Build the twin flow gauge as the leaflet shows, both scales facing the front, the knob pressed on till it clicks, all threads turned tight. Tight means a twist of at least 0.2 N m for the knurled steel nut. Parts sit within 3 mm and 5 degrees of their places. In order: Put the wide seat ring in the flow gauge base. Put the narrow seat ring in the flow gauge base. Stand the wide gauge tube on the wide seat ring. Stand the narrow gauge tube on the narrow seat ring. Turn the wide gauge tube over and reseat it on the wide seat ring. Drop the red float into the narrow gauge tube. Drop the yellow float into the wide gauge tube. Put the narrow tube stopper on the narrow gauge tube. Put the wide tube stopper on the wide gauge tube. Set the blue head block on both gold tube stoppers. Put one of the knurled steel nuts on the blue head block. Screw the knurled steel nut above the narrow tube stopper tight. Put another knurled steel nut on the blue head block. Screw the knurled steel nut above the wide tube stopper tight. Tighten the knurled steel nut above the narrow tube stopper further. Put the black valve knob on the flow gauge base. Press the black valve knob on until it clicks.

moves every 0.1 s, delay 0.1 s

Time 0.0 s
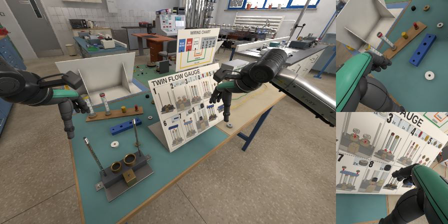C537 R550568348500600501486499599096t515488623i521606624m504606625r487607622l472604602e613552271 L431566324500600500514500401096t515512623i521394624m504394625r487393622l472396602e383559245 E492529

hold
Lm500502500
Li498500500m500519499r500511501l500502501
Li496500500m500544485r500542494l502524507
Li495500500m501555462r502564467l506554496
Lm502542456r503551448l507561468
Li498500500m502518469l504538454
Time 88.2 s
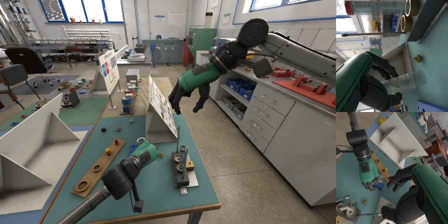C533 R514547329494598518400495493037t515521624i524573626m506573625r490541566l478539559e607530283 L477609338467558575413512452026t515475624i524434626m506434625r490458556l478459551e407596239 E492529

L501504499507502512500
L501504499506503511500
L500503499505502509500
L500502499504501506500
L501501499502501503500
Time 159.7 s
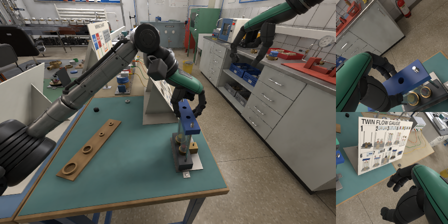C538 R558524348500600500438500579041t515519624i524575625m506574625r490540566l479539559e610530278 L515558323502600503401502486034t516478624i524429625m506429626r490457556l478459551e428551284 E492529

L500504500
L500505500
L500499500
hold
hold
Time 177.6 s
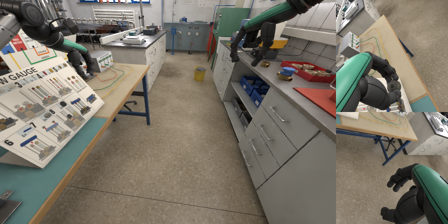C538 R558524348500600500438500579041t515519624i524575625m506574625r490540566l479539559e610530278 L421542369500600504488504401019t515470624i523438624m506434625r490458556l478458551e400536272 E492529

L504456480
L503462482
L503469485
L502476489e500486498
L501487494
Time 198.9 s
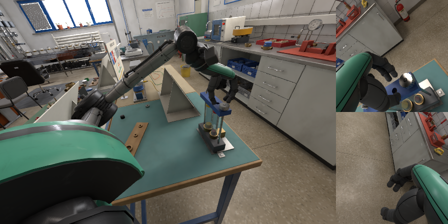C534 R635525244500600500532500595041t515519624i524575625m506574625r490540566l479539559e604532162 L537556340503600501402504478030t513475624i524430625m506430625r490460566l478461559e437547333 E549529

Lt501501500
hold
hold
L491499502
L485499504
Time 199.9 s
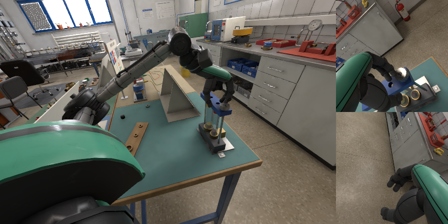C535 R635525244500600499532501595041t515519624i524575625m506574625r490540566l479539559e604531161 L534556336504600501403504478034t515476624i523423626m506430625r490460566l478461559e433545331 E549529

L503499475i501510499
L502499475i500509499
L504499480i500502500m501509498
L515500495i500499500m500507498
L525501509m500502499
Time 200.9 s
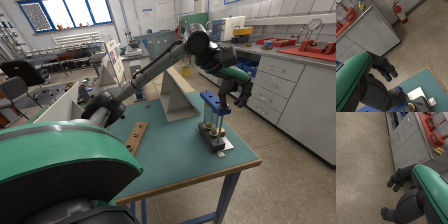C534 R635525244500600500532500595041t515519624i524575625m506574625r490540566l479539559e604531163 L542556334503600500402503479034t525479625i524430625m506430625r490460566l478461559e442548335 E549529

L493500526
L483501518t489489498
L473500505t497496499
L479498491t501500500
L494498482
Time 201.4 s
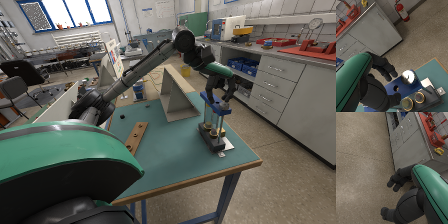C535 R635525243500600499532501595041t515519624i524575625m506574625r490540566l479539559e604531162 L533556341503600501402504478030t512475624i524430625m506430625r490460566l478461559e431544331 E549529

L504500480
L507501477
L505500474i501507499
L502499475i501510499
L502499475i500508499
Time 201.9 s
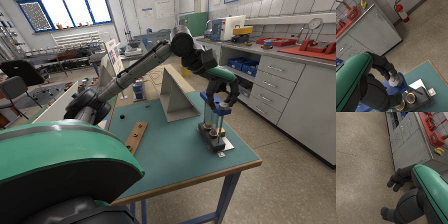C535 R635525243500600499532501595041t515519624i524575625m506574625r490540566l479539559e604531162 L535555331504600501403504478036t514476624i524428626m506423626r490460566l478461559e433545332 E549529

L504500480i500502500m500509498
L516500495i500499500m500507499
L526500510i500498500m500501500
L518500518
L504500520e500498500
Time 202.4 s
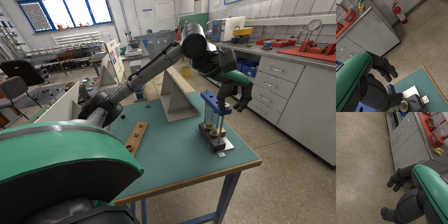C534 R635525244500600500532500595041t515519624i524575625m506574625r490540566l479539559e604531162 L543555328504600500402503479030t514476624i524431625m506432625r490460566l478461559e444549335 E549529

L495499520m500499500
L493499521
L494500525t491498499
L493501526
L483501518t490489498
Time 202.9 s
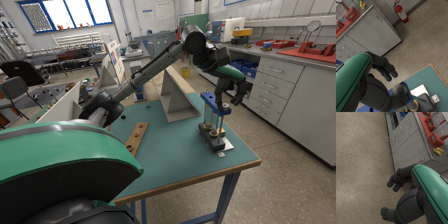C534 R635525244500600500532500595041t515519624i524575625m506574625r490540566l479539559e605532163 L541556339503600501402504478037t517482625i524431625m506430625r490460566l478461559e441548335 E549529

L473500505t498496499
L480498491t501500500
L494498482
L503499480t502501501
L506500477
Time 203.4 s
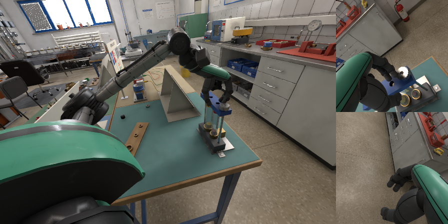C534 R635525244500600500532500595041t515519624i524575625m506574625r490540566l479539559e605532162 L534556338504600501403504478032t514476624i522427626m506430625r490460566l478461559e432544332 E549529

L506500474
L503499474i501510499
L502499474i500509499
L504500480i500502500m501509498
L516500496i500499500m500506499
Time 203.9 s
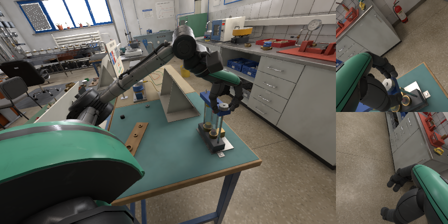C534 R635525244500600500532500595041t515519624i524575625m506574625r490540566l479539559e604532162 L536556326504600501402504479031t515476625i524433625m506428625r490460566l478461559e436546333 E549529

L526501510m500501500
L518501518
L504500520
L495498520m500499500
L493499521
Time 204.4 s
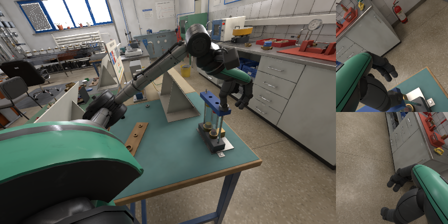C534 R635525244500600500532500595041t515519624i524575625m506574625r490540566l479539559e604532162 L543556332503600500402503479031t521477625i524431625m506431625r490460566l478461559e443549335 E549529

L494500524t490499499
L494500525t489495499
L491501516t488489498
L486500502t497495499
L489498496t501499500
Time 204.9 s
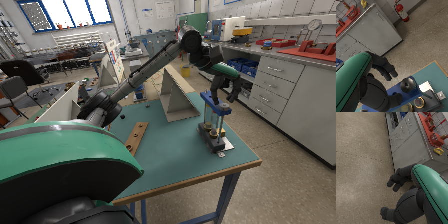C535 R635525244500600499532501595041t515519624i524575625m506574625r490540566l479539559e604531161 L539556341503600500402503479030t512476624i524431625m506430625r490460566l478461559e437547333 E549529

hold
hold
hold
hold
hold
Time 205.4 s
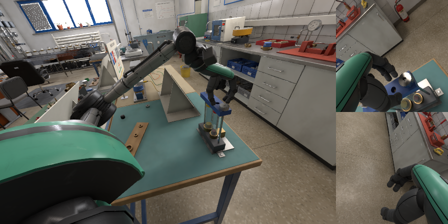C534 R635525244500600500532500595041t515519624i524575625m506574625r490540566l479539559e604532162 L537556340503600500402503479030t515476624i524431625m506430625r490460566l478461559e436547333 E549529

L499487500t500504500i500495500m500496500
L498474500500501500500
L498462503500503500500e518492507
L495457507500504500500e519489507
L485463517e507489503
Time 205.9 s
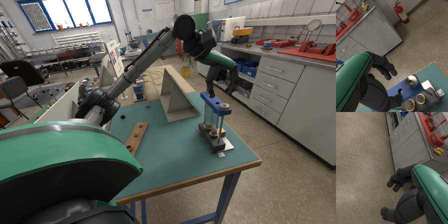C534 R635525243500600500532500595041t515519624i524575625m506574625r490540566l479539559e604531162 L536543341504600500402504481038t515479624i524426625m507426625r490460566l478461559e443543335 E549529

L473474527500499500500
L465486534500495500500
L462493537500493500500
L462497538500492500500
L462498537500492500500
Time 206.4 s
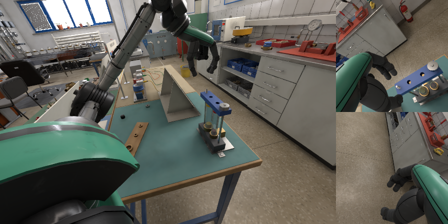C534 R635525244500600500532500595041t515519624i524575625m506574625r490540566l479539559e605532162 L520534358504600500403504475039t515480624i524426625m507426625r490460566l478461559e433539332 E549529

L462497537500492500500
L462496537500492500500
L462497538501492501500
L462497538501492501500
L462497537500492500500
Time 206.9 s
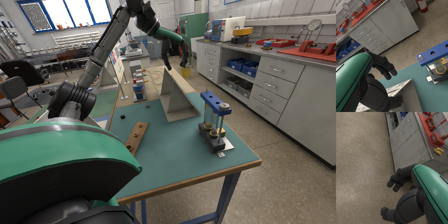C534 R635525244500600500532500595041t515519624i524575625m506574625r490540566l479539559e604532162 L500532378503600501408503461039t515480624i524426625m507426625r490460566l478461559e425536328 E549529

L462497537500492500500
L462497537501492501500
L463498537501492501500
L463497538501492500500
L463497538501492500500
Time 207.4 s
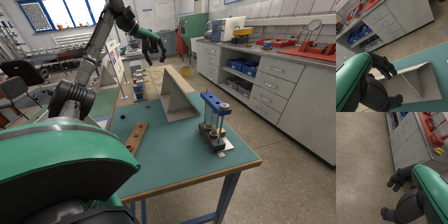C534 R635525244500600500532500595041t515519624i524575625m506574625r490540566l479539559e604532162 L479531399503600501415504448039t515480624i524426625m506426625r490460566l478461559e428536330 E549529

L463498538500492501500
L464499538500492501500
L466504536501492501500
L468512534501491501500
L473525530501491502500
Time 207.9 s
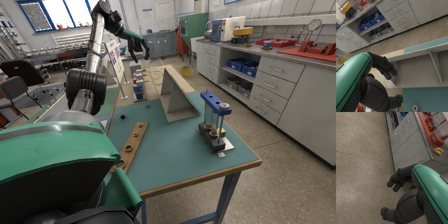C534 R635525244500600500532500595041t515519624i524575625m506574625r490540566l479539559e604532162 L459532419504600501424504436039t515480624i524426625m506426625r490460566l478461559e441526334 E549529

L480537524501491502500
L487545518501492501500e485524498
L494549511501493501500e476536495
L498551506501494501500e471535491
L500550505501494500500e472525487
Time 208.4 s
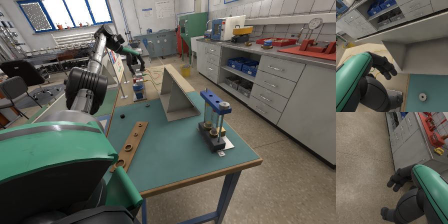C535 R634524243500600500532500595041t515519624i524575625m506574625r490540566l479539559e604531162 L451553428502600502433502426039t515480624i524426625m506426625r490460566l478461559e433536332 E549529

L500552503501494499500
L502552503501494499500
L502552504500494499500
L501552504500495500500
L500547504500495500500
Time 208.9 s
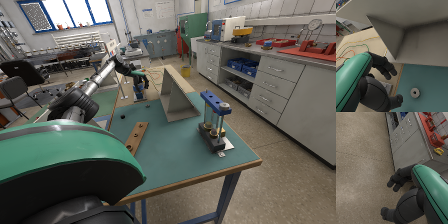C534 R635525243500600500532500595041t515519624i524575625m506574625r490540566l479539559e604531162 L452582430502600502442503419039t515480624i524426625m506426625r490460566l478461559e425543328 E549529

L500541503500496500500
L501533502500497500500
L501526501501498500500
L500516501
hold
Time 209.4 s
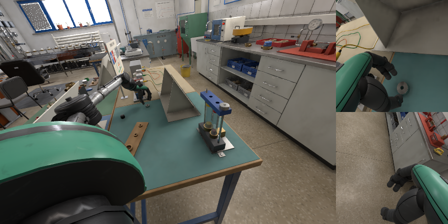C534 R635525243500600500532500595041t515519624i524575625m506574625r490540566l479539559e604531162 L452601431502600503446503416039t515480624i524426625m506426625r490460566l478461559e426548328 E549529

hold
hold
hold
L501501498
L502503497
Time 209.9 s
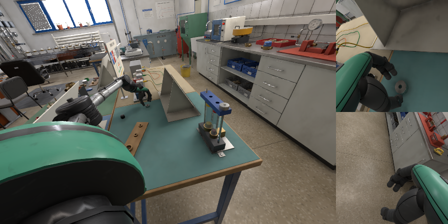C534 R635525243500600500532500595041t515519624i524575625m506574625r490540566l479539559e604531162 L452602431501600503446503416039t515480624i524426625m506426625r490460566l478461559e426548328 E549529

L502503497
L502503497
L501504497
L501505498
L501504499
